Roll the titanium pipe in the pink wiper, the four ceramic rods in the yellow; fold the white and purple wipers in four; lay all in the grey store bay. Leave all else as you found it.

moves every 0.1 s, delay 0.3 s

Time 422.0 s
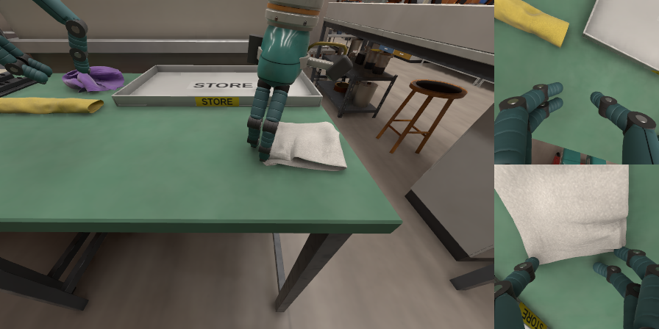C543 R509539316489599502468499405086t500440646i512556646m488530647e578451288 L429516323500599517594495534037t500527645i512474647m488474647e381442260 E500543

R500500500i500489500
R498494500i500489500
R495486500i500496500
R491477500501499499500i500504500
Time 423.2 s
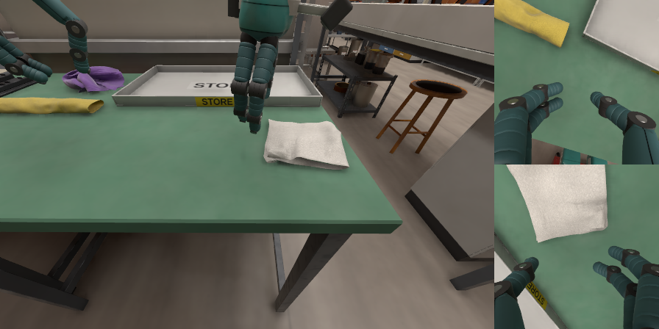C543 R504527316493600504470501405084t500439646i512550647m488530647e574444287 L429516323500599517594495534037t500527645i512474647m488474647e382442260 E500543

B503508500
B505515500
B508522501
B510528501
B511532501
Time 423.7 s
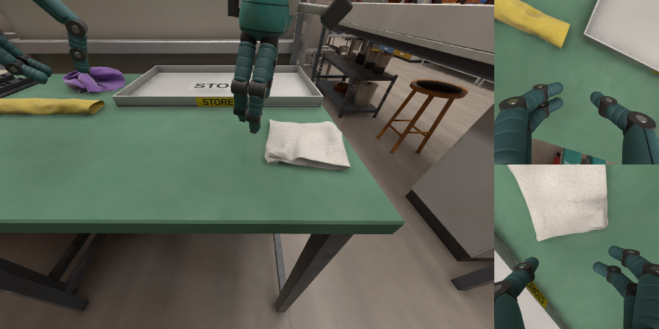C543 R503527316492600504470501405084t500439646i512550647m488530647e571444288 L427516324499599517594495534037t500527645i512474647m488474647e379442261 E500543

B511533500
B511532500
B510529501
B509525501
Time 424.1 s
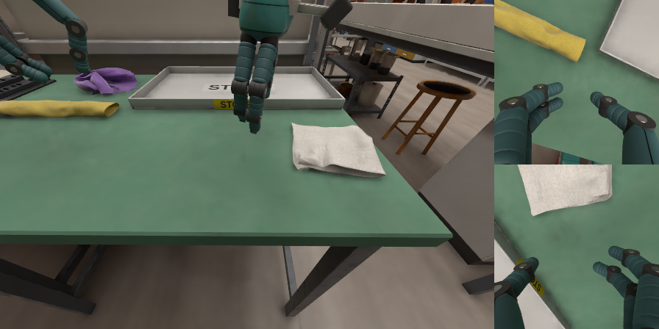C543 R503525317492600504470501405084t500439646i512550647m488530647e573442288 L427514324499599517594495535037t500527645i512474647m488474647e380440260 E500543

B507520500
B505514500
hold
hold
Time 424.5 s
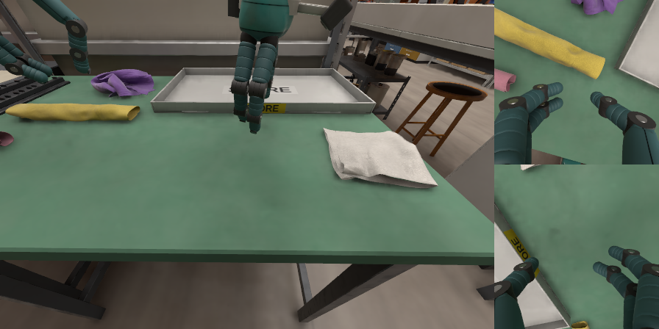C543 R503530316493600504471501404084t500439646i512550647m488530647e573447287 L427519323500599517594494535037t500527645i512474647m488474647e381445259 E500543

hold
hold
hold
hold
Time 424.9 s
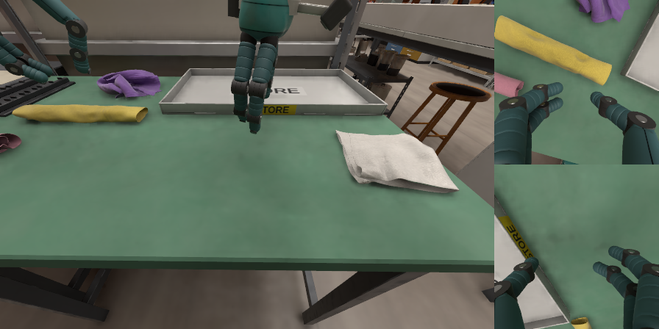C544 R500533316493600504469501405084t500439646i512550647m488530647e570450287 L424522324500599517594494534037t500527645i512474647m488474647e377448261 E500543

hold
hold
R500499500 L500499500
R500498500 L500498500
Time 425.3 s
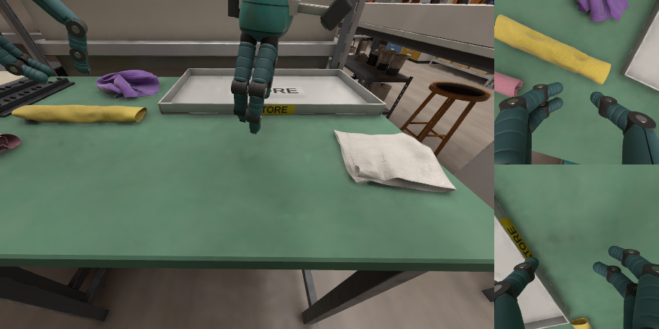C544 R500534316493600504469501405084t500439646i512550647m488530647e570450287 L424522324500599517594495534037t500527645i512474647m488474647e377448261 E500543

Re503501504 Le497503501
R500499500e505503507 L500499500e495506502
Re506506509 Le494509502
Re506504508 Le493508500
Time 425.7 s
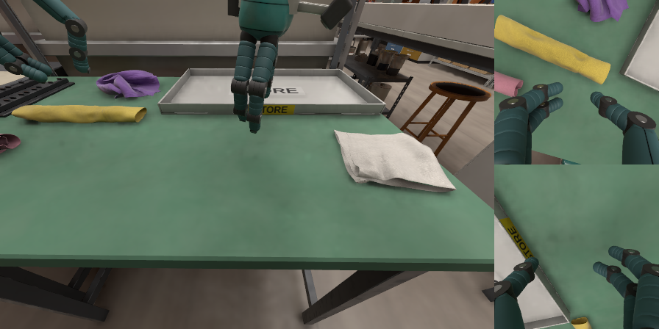C544 R500533316493600504469501405084t500439646i512550647m488530647e570450287 L424522324500599517594495534037t500527645i512474647m488474647e377448261 E500543

R500497500e506508509 L500497500e493512501
Re507510509 L500498500e494515502
Re506511508 Le494516501
Re505512507 Le495517501
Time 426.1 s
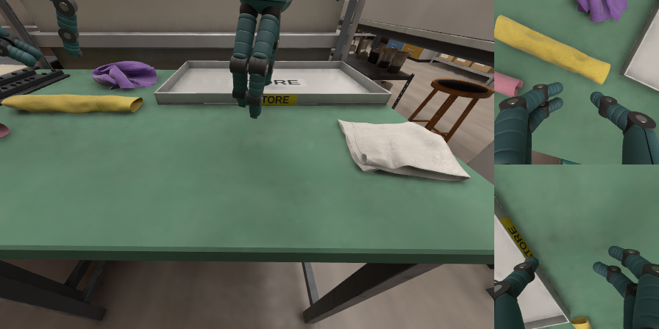C543 R504519320492600503470501405084t500439646i512550647m488530647e577439296 L429508327500599517594495534037t500527645i512474647m488474647e379439265 E500543

Re505512506 Le496517501
R500499501e504514506 Le497519502
Re504516505 L500499499e497521502
R500499500e503514504 Le498520502
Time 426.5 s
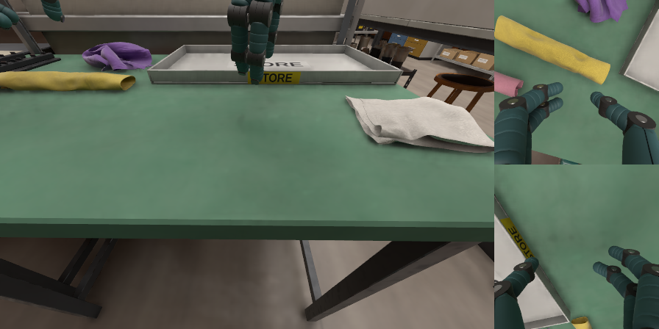C543 R502515320492600503472501404084t500439646i512550647m488530647e577439300 L425504327499599517593495536037t500527645i512474647m488474647e375440264 E500543

Re502514503 Le499519503
R500501500e502514503 L500501500e500519503
Re501514502 Le500518503
Re501513502 Le500518503
